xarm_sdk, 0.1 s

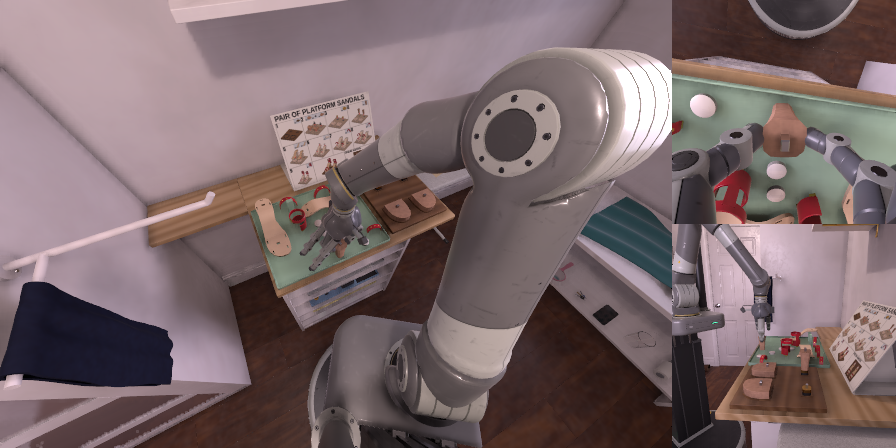R 401 213 81, -3 3 -100, -66 75 4, 35, tips 0 -30 175, 30 119 162, 0 28 177, -30 118 163. Camera 12 168 757, 56 9 -82, 15 -99 0
arm.set_servo_cartesian([400.9, 213.3, 81.4, 177.5, 0.0, -138.7])
arm.set_gripper_position(196)
arm.move_thumb(0.0, -30.0, 175.3)
arm.move_index(30.3, 119.1, 161.9)
arm.move_middle(0.0, 28.4, 177.2)
arm.move_ring(-30.3, 118.2, 162.7)

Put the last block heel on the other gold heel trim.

arm.set_servo_cartesian([400.9, 213.4, 91.3, 177.5, 0.0, -138.8])
arm.set_gripper_position(113)
arm.move_thumb(0.0, -19.9, 172.8)
arm.move_index(30.3, 111.1, 167.9)
arm.move_middle(0.0, 11.5, 172.2)
arm.move_ring(-30.3, 110.2, 168.7)
